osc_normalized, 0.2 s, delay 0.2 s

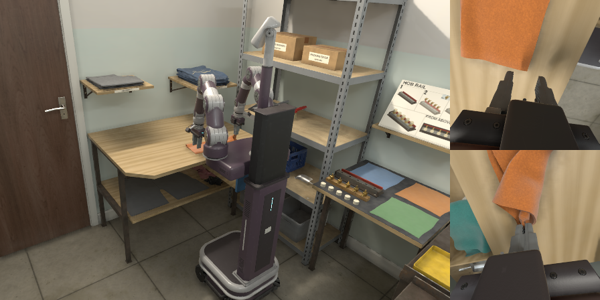R 440 -282 881, 7 0 -100, 100 1 7, 2. L 431 53 870, 9 0 -100, -100 0 -9, 38. Base. Camera -1127 1117 1744, 69 -58 -43, -62 -78 6

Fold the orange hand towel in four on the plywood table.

[0.000, 0.000, 0.000, 0.000, 0.000, 0.000, 1.00, -0.002, -0.013, -0.080, 0.000, -0.027, 0.001, 0.26, 0.000, 0.000, 0.000]
